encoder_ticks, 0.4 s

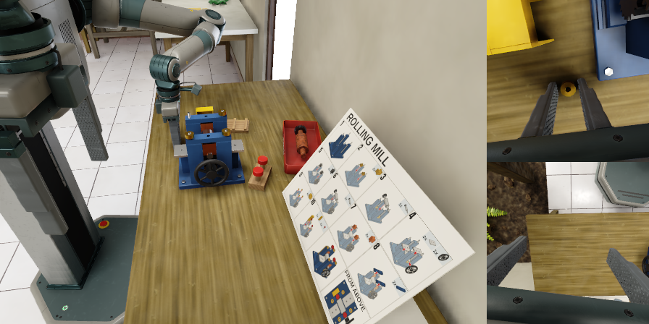R joints 12 110 6 125 -63 93 -146, 368 -477 1139, 0 0 -100, 0 100 0, 128. L joints 74 28 -101 137 67 -88 -60, 356 85 814, 0 0 -100, 16 -99 0, 33. Torso joints 697. Base. Camera 593 -789 1424, -1 79 -62, 100 2 0
2180,3301,2118,3465,1327,3107,389,128,2888,2364,900,3610,2805,1042,1367,33,697,0,0,2048

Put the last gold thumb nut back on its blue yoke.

2180,3301,2118,3465,1327,3107,389,128,2893,2363,906,3613,2816,1037,1378,12,697,0,0,2048
